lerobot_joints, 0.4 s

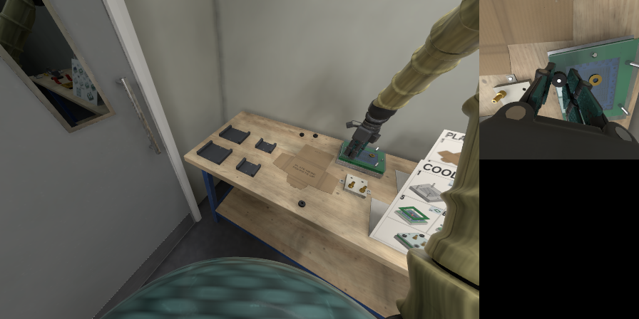R joints 139 13 -22 96 8 -41 117, 729 -521 83, 1 0 -100, 53 -85 0, 25. Torso joints 594. Base. Camera 132 3 597, 72 3 -70, 4 -100 0
{"j1.pos": 139.0, "j2.pos": 12.9, "j3.pos": -21.8, "j4.pos": 96.3, "j5.pos": 8.2, "j6.pos": -41.3, "j7.pos": 117.2, "grip.pos": 22, "t1.pos": 594.5, "forward.pos": 0.0, "left.pos": 0.0, "turn_left.pos": 0.0}

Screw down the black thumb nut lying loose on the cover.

{"j1.pos": 141.1, "j2.pos": 18.6, "j3.pos": -16.6, "j4.pos": 96.3, "j5.pos": -4.8, "j6.pos": -41.0, "j7.pos": 92.4, "grip.pos": 31, "t1.pos": 594.6, "forward.pos": 0.0, "left.pos": 0.0, "turn_left.pos": 0.0}
